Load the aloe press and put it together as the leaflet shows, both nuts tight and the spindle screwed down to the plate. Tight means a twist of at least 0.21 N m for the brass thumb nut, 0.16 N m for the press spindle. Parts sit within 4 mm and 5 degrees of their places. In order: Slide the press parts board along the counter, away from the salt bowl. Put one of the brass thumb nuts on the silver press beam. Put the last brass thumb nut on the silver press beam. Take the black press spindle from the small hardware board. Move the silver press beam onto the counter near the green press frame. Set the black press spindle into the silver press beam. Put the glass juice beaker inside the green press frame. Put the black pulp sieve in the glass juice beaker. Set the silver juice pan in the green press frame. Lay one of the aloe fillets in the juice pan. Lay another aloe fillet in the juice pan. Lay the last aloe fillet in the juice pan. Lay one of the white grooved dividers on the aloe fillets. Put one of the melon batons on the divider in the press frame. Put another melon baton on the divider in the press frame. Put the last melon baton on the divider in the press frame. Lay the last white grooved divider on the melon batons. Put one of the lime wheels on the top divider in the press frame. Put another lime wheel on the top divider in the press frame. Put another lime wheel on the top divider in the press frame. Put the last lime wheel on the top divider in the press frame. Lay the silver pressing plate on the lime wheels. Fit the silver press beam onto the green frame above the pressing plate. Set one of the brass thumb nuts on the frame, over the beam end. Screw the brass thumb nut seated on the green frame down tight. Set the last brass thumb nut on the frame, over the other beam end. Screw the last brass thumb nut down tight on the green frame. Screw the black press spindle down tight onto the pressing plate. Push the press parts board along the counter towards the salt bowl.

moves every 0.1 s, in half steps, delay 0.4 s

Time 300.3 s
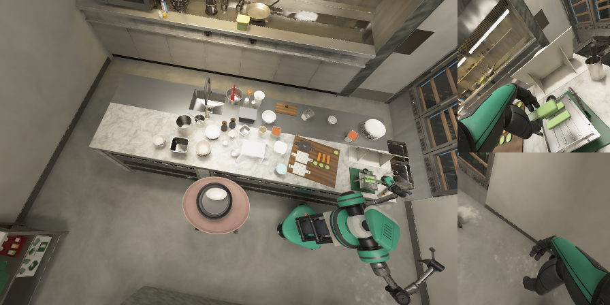C568 R909912193500600500598500479043t515518624i524576625m506576625r490541566l479539560e830899143 L877912354503598518484519403021t515472624i524436625m506436625r490458556l478458551e826938301

L496514495e488514502
L495532494500502497500e476528514
L496554495e461544531
L497568500e454548545
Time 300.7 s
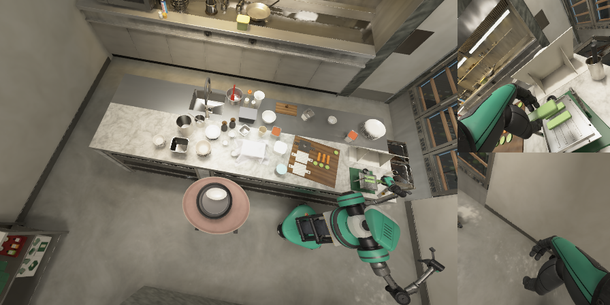C568 R910911193500600500598500479043t515518624i524576625m506576625r490541566l479539560e830899143 L877912355503598519484519403021t515472624i524436625m506436625r490458556l478458551e826938301

L498580501e448548547
L500582500e445544547
L500578500e446536548
L500572500e451528544
